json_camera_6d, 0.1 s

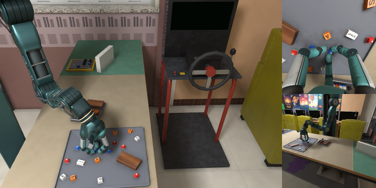R -179 220 843, -1 81 58, -93 -23 30, 16, tips 0 -17 151, 14 8 151, -14 8 151. Base. Camera 1495, 1 -81 -58
{"arm": {"position": [-0.179, 0.220, 0.843], "rotation": [-0.376, 0.536, -0.756, -0.926, -0.226, 0.301], "gripper": 0.016, "thumb": [0.000, -0.017, 0.151], "index": [0.014, 0.008, 0.151], "middle": [-0.014, 0.008, 0.151]}, "base": [0.000, 0.000, 0.000]}

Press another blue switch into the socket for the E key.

{"arm": {"position": [-0.179, 0.221, 0.844], "rotation": [-0.376, 0.536, -0.756, -0.926, -0.226, 0.301], "gripper": 0.015, "thumb": [0.000, -0.016, 0.151], "index": [0.013, 0.007, 0.151], "middle": [-0.012, 0.007, 0.150]}, "base": [0.000, 0.000, 0.000]}
